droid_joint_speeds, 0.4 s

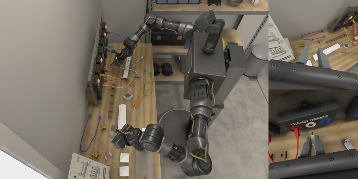R joints 88 24 -119 82 -31 -28 -48, 721 -179 862, 65 12 -75, 18 -98 0, 12. L joints 149 87 -116 102 -76 16 -93, 491 545 1176, 64 -30 -71, -42 -91 0, 26. Torso joints 737. Base. Camera 316 911 2101, 11 -58 -81, -98 -18 0

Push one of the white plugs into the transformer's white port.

[-0.02, -0.07, 0.01, -0.17, 0.01, 0.10, -0.05, 1.00, 0.00, 0.00, 0.00, -0.01, 0.01, 0.00, 0.00, 0.76, 0.000, 0.000, 0.000, 0.000]
